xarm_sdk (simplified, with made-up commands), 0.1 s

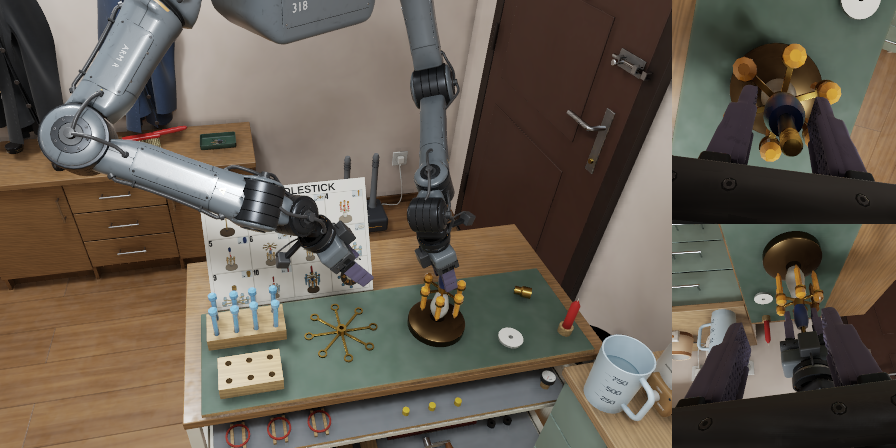R 349 -147 299, 21 57 -79, -94 34 0, 60. L 413 75 176, 14 31 -94, 91 -41 0, 43. Base. Camera 881 -688 1016, -58 52 -63, 66 75 2
right.set_servo_cartesian([348.8, -146.8, 299.1, -179.8, 37.8, -110.0])
right.set_gripper_position(542)
left.set_servo_cartesian([413.1, 75.2, 176.2, 179.8, -19.8, 65.7])
left.set_gripper_position(392)
base.move(0.0, 0.0, 0.0)

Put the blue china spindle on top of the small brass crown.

right.set_servo_cartesian([348.6, -146.6, 299.0, -179.8, 37.8, -110.0])
left.set_servo_cartesian([413.1, 74.2, 177.2, 179.9, -19.9, 65.7])
base.move(0.0, 0.3, 0.0)
